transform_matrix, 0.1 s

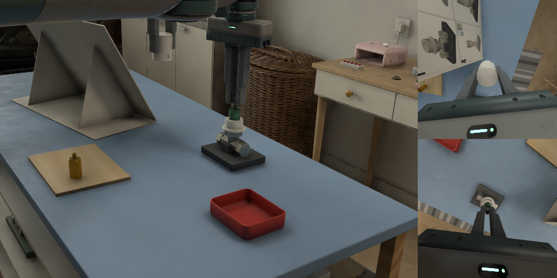R 767 27 140, 0 0 -100, -35 94 0, 13. L 757 327 197, 0 0 -100, 94 33 0, 49. Camera 138 -801 457, 52 77 -37, 83 -55 3
right matrix: -0.937 -0.351 0.002 0.767 -0.351 0.937 0.002 0.027 -0.002 0.002 -1.000 0.140; gripper: 0.013
left matrix: -0.335 0.942 -0.001 0.757 0.942 0.335 0.002 0.327 0.002 0.000 -1.000 0.197; gripper: 0.049

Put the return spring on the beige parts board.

right matrix: -0.937 -0.351 0.001 0.751 -0.351 0.937 0.002 0.030 -0.002 0.002 -1.000 0.165; gripper: 0.009
left matrix: -0.334 0.942 0.000 0.756 0.942 0.334 0.002 0.327 0.002 0.000 -1.000 0.198; gripper: 0.039
